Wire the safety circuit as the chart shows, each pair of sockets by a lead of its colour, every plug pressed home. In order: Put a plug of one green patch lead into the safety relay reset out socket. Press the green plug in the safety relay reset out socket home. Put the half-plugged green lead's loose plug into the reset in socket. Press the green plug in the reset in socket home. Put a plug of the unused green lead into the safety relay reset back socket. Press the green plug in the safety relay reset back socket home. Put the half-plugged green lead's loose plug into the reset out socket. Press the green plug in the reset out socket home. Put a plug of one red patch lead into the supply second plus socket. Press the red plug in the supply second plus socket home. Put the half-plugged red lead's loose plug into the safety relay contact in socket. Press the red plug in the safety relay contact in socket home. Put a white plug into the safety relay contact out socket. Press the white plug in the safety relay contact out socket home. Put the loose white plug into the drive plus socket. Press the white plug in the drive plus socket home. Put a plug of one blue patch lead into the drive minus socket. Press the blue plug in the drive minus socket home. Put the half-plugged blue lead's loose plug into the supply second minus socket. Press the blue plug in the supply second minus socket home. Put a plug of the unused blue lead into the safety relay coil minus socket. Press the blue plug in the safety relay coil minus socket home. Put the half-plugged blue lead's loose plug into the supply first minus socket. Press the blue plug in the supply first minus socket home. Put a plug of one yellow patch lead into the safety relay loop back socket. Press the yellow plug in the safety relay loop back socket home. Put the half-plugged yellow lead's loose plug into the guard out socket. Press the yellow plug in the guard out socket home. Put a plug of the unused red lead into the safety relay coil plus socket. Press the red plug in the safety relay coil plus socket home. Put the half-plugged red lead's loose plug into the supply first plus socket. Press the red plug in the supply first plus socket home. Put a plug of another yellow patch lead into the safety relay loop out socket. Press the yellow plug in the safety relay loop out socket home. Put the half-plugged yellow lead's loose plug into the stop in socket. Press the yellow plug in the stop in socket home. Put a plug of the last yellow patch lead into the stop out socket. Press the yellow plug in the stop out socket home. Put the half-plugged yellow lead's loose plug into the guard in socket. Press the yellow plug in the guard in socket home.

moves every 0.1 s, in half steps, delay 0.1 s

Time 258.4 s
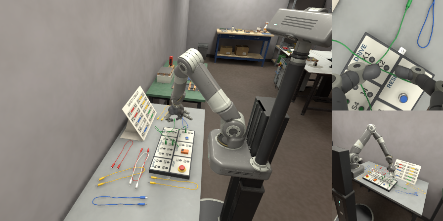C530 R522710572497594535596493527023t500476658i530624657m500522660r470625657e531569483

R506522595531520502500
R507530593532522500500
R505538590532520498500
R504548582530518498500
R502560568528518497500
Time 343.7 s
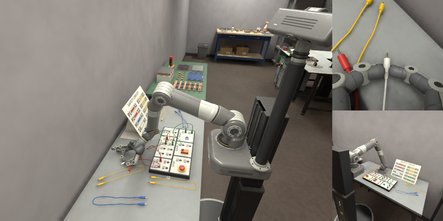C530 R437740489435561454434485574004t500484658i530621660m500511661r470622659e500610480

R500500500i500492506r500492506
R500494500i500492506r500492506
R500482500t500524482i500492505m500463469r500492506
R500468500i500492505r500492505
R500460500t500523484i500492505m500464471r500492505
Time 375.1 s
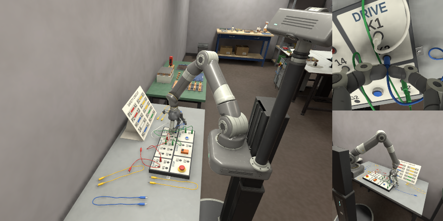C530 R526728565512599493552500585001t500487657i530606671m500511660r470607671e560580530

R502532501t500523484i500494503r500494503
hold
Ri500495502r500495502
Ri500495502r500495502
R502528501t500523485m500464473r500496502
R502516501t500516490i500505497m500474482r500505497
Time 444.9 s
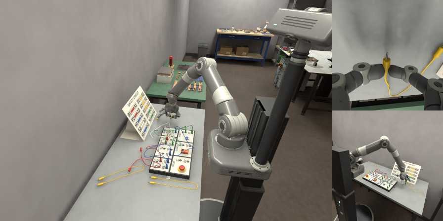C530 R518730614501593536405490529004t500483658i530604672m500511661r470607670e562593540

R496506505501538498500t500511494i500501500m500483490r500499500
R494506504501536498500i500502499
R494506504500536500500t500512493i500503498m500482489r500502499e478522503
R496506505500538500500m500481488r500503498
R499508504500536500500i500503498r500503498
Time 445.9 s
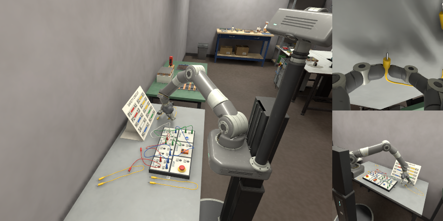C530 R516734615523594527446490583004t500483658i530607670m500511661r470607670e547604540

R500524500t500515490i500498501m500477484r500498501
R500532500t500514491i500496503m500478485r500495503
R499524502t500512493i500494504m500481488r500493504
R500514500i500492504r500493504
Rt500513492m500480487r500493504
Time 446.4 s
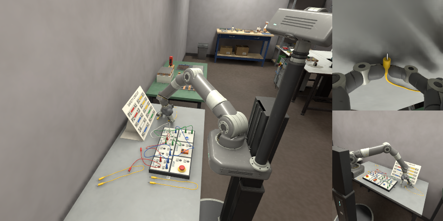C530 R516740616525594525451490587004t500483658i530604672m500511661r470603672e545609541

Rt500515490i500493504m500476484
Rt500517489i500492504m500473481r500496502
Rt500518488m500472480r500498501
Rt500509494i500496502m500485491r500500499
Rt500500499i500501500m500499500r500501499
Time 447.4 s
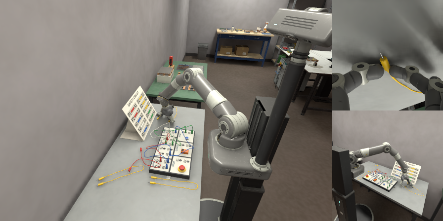C530 R516740616524594526451488586011t500480658i530605671m500514661r470597675e545609541

Ri500516489m500506499r500519488
Ri500517487m500502499r500516489
Ri500511492r500511491
Rr500507494
Ri500501499
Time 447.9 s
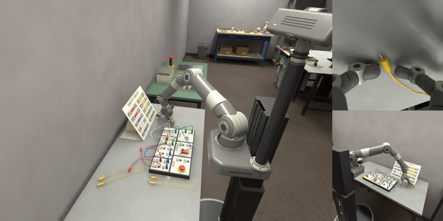C530 R516741616525594525451490586022t500476658i530624658m500521660r470620661e545610541

R500482500
R500452500r500502499e515470494
R503444499496500507500
R504462499487498519500
R508480503482496528500
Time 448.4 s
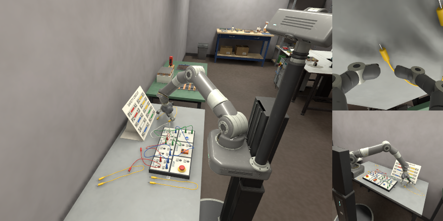C530 R516733615523594524451490586022t500476658i530624657m500521660r470625657e549604540

R507486504481496532500
R507484504483496532500r500502498
R507482504483496532500
R507484504483496532500
R509486505483496532500r500503497
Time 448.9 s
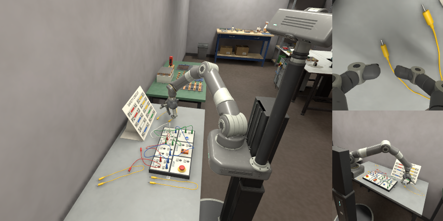C530 R517728616495600509450490586022t500476658i530624657m500521660r470623659e571602547

R513488506483496532500
R514488509483496532500
R516494510483496532500
R518500510483496532500
R516506510482496534500
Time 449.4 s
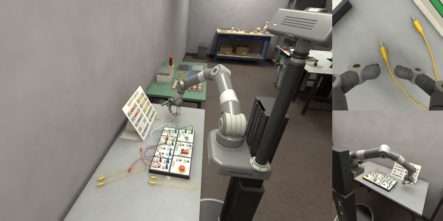C530 R520724617467594493449489585022t500476658i530624657m500521660r470622659e592610553

R514512509485498533500
R513518506485498533500
R509518503485496533500
R508518503485496531500
R505518504486498529500
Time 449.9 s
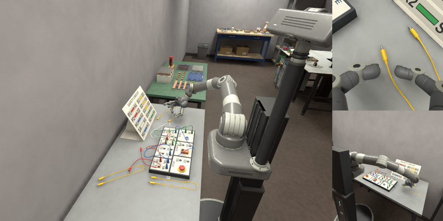C530 R523727619439575476450486585022t500476658i530624657m500521660r470622659e606634556

R504516501487498525500
R502514501492498518500
R500508500494500513500
hold
hold
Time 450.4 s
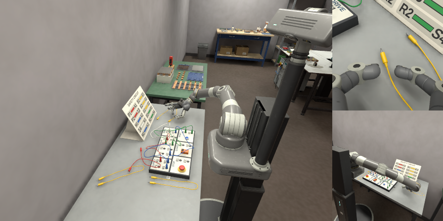C530 R523731619427561469451485586022t500476658i530624657m500521660r470622659e606646557

hold
hold
R485516493501494496500
R471532486504488493500
R467536487505488491500
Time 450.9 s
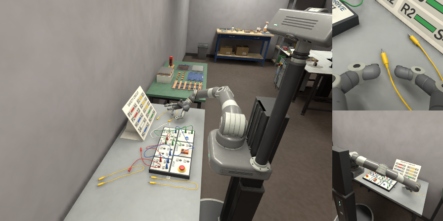C530 R521733618429562467448485584022t500476658i530624657m500521660r470622659e604648557

R472530489505488491500
R482524492505488491500
R485520493505488491500
R491514495
R497508497
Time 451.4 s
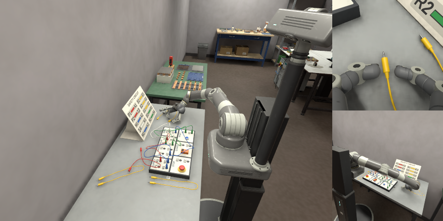C530 R515740615438569463438486577022t500476658i530624657m500521660r470622659e592652558

R502506501
hold
hold
Rt500503501m500496500r500502498
Rt500504500m500495500
Rm500495500
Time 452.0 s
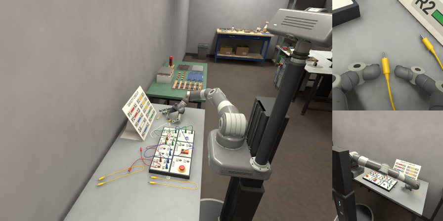C530 R515740615438569463438486577021t500477657i530624657m500521660r470622659e591652558

Rt500503500m500495500
Rt500503501m500495500
R500504500t500503501m500495500
Rt500503501m500495500
Rt500504500m500495500
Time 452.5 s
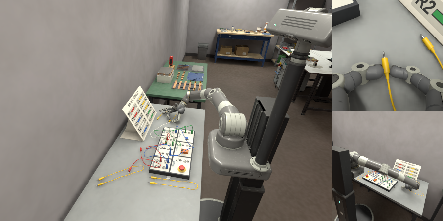C530 R515741615438569463438486577008t500482657i530624657m500513660r470622660e592652558

Rt500503498i500499501m500493496
Rt500513493i500494505m500479487r500499500
Rt500521486i500493506m500468475r500496503
Rt500523484i500492506m500465471r500493506
R501504498t500524483i500492506m500465471r500493506
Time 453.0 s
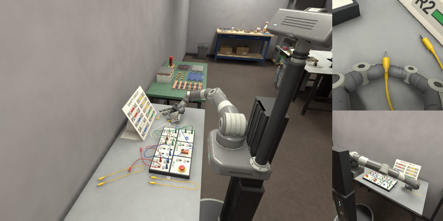C530 R515741616438569463438486577005t500483658i530620661m500511660r470619662e592652558

R501500498i500492506m500465471r500492506
R501492498t500525482i500492505
R501478496i500492505r500493505
R501464496i500492505e512476502
R500456500t500523483i500492505m500466472r500498501e515474499
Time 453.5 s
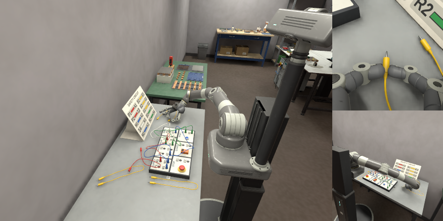C530 R515738615438569463438485577004t500483659i530608669m500510661r470609669e593649558

R500458500t500520486i500492504m500470477r500499501
R500474500t500517489i500491504m500474482r500497501
Rt500514491i500491504m500479486r500499500
R499500497t500512492i500492504m500481488
Ri500496502r500497502
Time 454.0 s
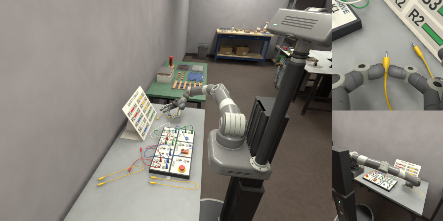C530 R515730615438569463438486577004t500483659i530595676m500510661r470603673e596644558

Ri500499500r500496502
Ri500508496r500509494
Ri500521489r500518488
Ri500522488r500520486
Ri500521486r500516487
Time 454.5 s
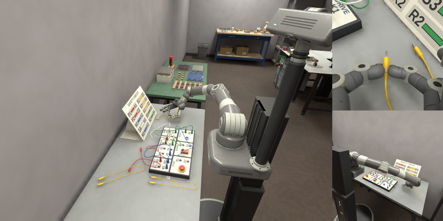C530 R515730615438569463438486577004t500483659i530600674m500510661r470610669e596644558

Ri500518486
hold
hold
hold
Rr500504496
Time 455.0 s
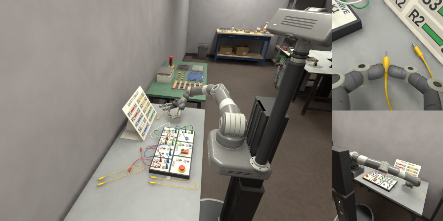C530 R515730615438569463438486577004t500483659i530626655m500510661r470622659e596644558

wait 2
R497462501513500487500
R494426500525500477500
R492400497528500474500
R491396497528502474500
R484392503528500474500e481374462
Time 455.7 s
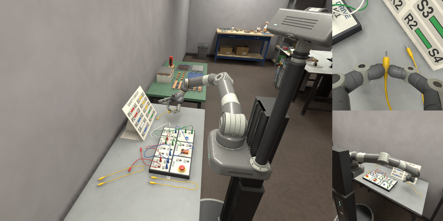C530 R514714616450583476436483575004t500483659i530626655m500510661r470622659e598623556

R482394502526500473500
R478394501526500473500
R476392502528500474500
R476394502526500473500
R476396502526500473500
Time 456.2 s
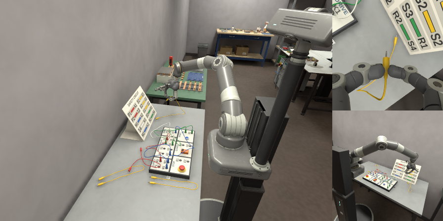C530 R509681617475597503431480570004t500483659i530626655m500510661r470622659e585587540

R473396504526500473500e443446451
R473396504526500473500
R475398504526500473500
R475398504527500471500
R475398504527500471500
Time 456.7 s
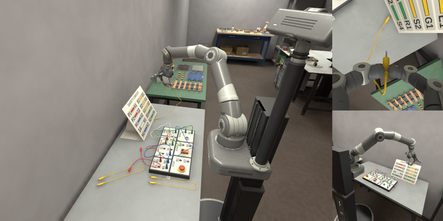C530 R503655619497597526427480566004t500483659i530626655m500510661r470622659e572576529

R477398505527500471500
R480398504527500471500
R480400502527500471500e446500473
R482400502527500471500
R487400502525500470500
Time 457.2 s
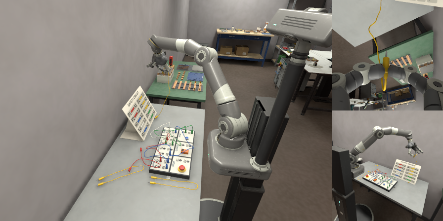C530 R498626620521584549422484561004t500483659i530626655m500510661r470622659e556572519

R489398501523498470500
R494404500520498473500
R512426502510498482500
R530450504
R540460505
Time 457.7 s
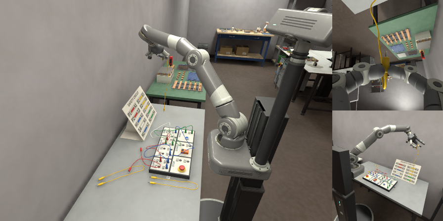C530 R498601621536570562419491557004t500483659i530626655m500510661r470622659e545574513

R539468505501498498500
R535474503
R537480502499500497500
R537490502
R537498504
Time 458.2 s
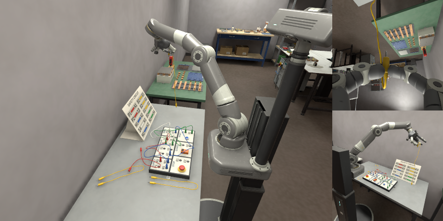C530 R509593622537569562418492557004t500483659i530626655m500510661r470622659e551569511

R537508502e538478494
R537518502500498500500e540478493
R539524503498498499500
R537532502
R535538501
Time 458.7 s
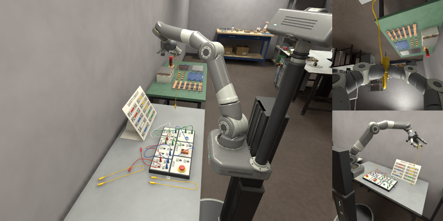C530 R520597623536569562417493556004t500483659i530626655m500510661r470622659e560563508

R534544499501500498500
R520564484
R502582463498498499500
R493588447
R493584439
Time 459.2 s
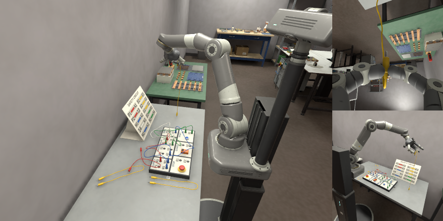C530 R525615618537569562417494555004t500483659i530626655m500510661r470622659e566558503

R494580435
R491576432498498499500e509488480
R491572427
R493570426
R492568423498500499500
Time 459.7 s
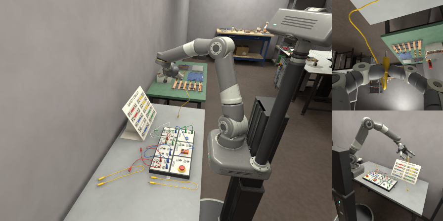C530 R523637598536569563416494554004t500483659i530626655m500510661r470622659e568554496

R491566421
R491564421499498497500
R493564420
R491564419
R491562419496500499500e487504500
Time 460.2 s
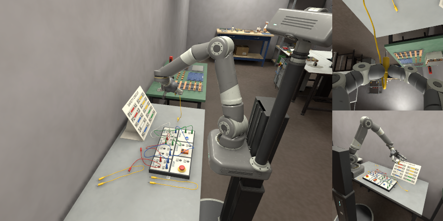C530 R520657574536568563416495553004t500483659i530626655m500510661r470622659e566553490

R491564419e485506506
R491562419498500499500
R491562419
R491564419
R491564419498498499500
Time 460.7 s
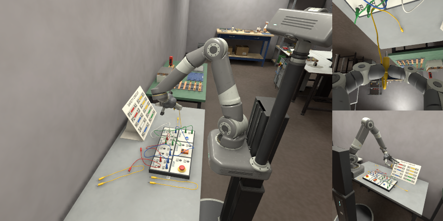C530 R518675551536569563415496553004t500483659i530626655m500510661r470622659e559556491

R491564419
R491566421498500499500e452528518
R490568423e446534522
R493572428498500499500
R493574428498498499500
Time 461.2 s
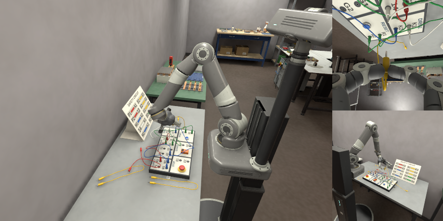C530 R516692531536569563415497552004t500483659i530626655m500510661r470622659e548562495

R493578432
R494582443498498499500
R494584460e432566519
R498582474498500499500e441568520
R500568487e457556515
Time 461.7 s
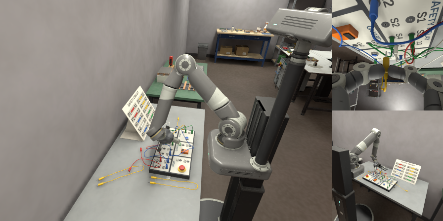C530 R514715516537569563414498551004t500483659i530626655m500510661r470622659e527577498

R499550496
R501526498
hold
hold
hold
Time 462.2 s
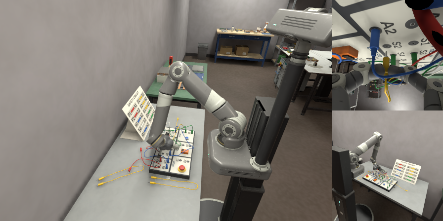C530 R514724514537569563414499551004t500483659i530626655m500510661r470622659e520587500

R500500500498500499500
hold
hold
hold
hold
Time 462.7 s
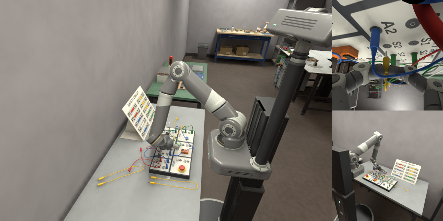C530 R514724514537569562414499551004t500483659i530626655m500510661r470622659e520587500

hold
hold
R500504500502498501500
R498508499501498503500
R498510499
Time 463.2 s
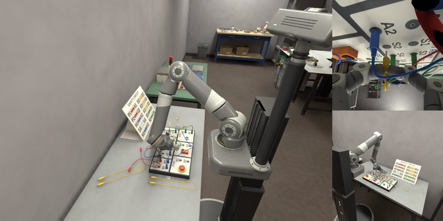C530 R514725514536569563414499551004t500483659i530626655m500510661r470622659e520587500

R500510500
R500510500
R500510500
R500510500
R500508500
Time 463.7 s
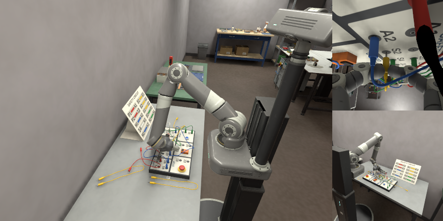C530 R514727514536569563414498551004t500483659i530626655m500510661r470622659e518589500

R500506500
hold
hold
hold
Rt500496499i500498502m500510499
Rt500495499m500511499
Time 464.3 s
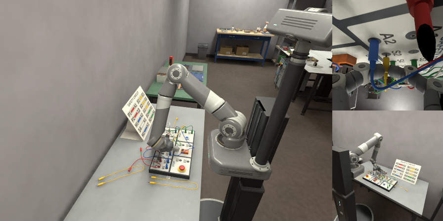C530 R514728514535569563414498551004t500483659i530626655m500510661r470622659e518590500

Rt500494499m500513499
Rt500497500m500505500
Rm500500501
hold
R500498500494500504500m500498500
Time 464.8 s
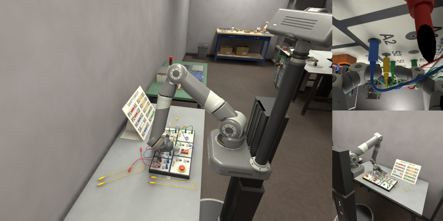C530 R514728514535569563414498551019t500478658i530625657m500521660r470622659e518590500

R501494503482500511500
R504492506472500516500m500499500
R504492506469500517500
R503492505469500517500e580462550
R503494505469502517500
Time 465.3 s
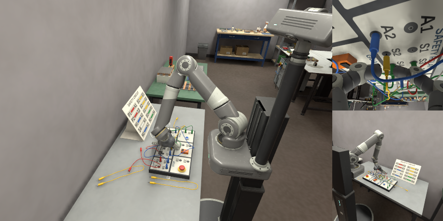C530 R514727515525586544414499551018t500478658i530625657m500519660r470622659e535580511

R504494506469502517500
R505494504469500517500
R503494503469500517500
R503496505469502517500
R502496507476502515500
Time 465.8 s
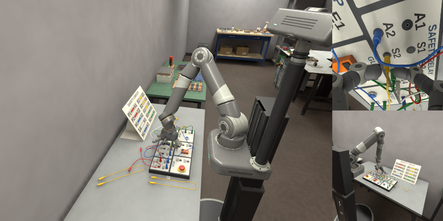C530 R515726515512597520414500551018t500478658i530625657m500519660r470622659e552574519

hold
hold
hold
hold
Rt500505500m500495500r500502498
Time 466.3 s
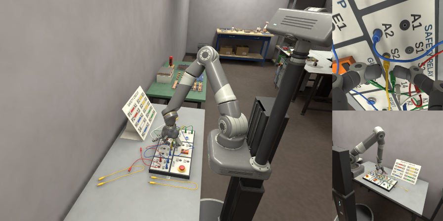C530 R515725515507599513415500552018t500478658i530625657m500519660r470622659e560573523

hold
Rm500495500
Rt500504500m500495500
Rm500495500
Rt500504500m500495500
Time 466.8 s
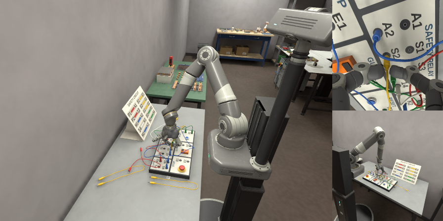C530 R515725516507599513415500552006t500484658i530625657m500512660r470621660e560574523

Rt500504500m500495500
Rt500504498m500493496
Rt500513492i500496503m500479486r500499500
Rt500521485i500493506m500468474r500496503
R500504500t500523483i500493506m500465470r500494505
R500510500498500499500i500492506r500495504
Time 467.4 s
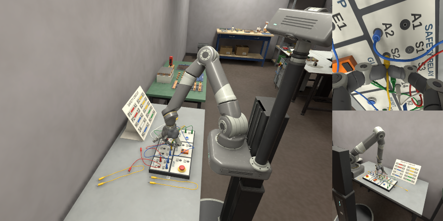C530 R515726516507599513415500552000t500486658i530620661m500510660r470615665e560574523

R500518500i500492506r500496503
R502524501i500492506r500496503e492520516
R500526500i500492505
R500528500i500492505m500464471
R499532502
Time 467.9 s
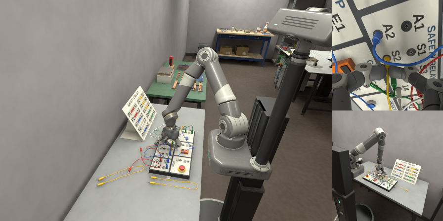C530 R515728515507599512415500552001t500486657i530607670m500511660r470610669e559576525

Rt500523485i500494503r500499501
hold
Rt500523486i500495502m500464473
Ri500495502
R500520500t500520488i500499500m500467477r500501499
R500508500t500509495i500512494m500483490r500508494
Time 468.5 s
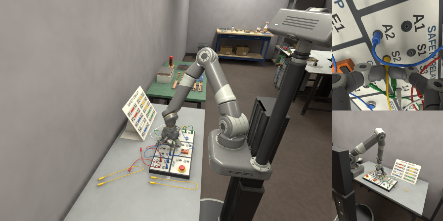C530 R515728515507599512415500552002t500486656i530598675m500511658r470608670e559576525

R502502501500500500500t500496500i500517490m500503499r500509493
R502502501t500491502i500519487m500512501r500511492
R502484501t500489503i500514490m500514502r500511491
R500452500500502500500t500492502i500512491
R500438506497512503500t500497501m500503501
